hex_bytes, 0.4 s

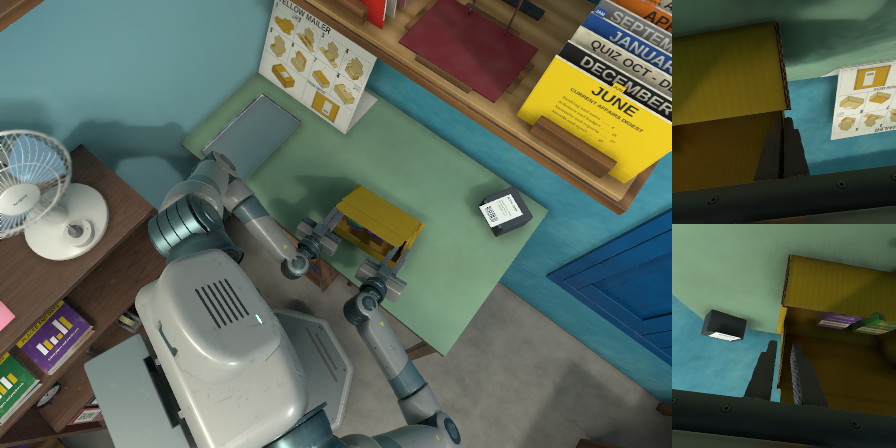R 193 1237 373, 49 48 73, -83 1 56, 20. L 31 1263 532, 56 18 81, -82 0 57, 2. Base. Camera 1369, 0 94 35, 100 0 0

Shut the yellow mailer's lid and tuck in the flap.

7356CF6A66D692F576D7A800800800800800800FFF800800800
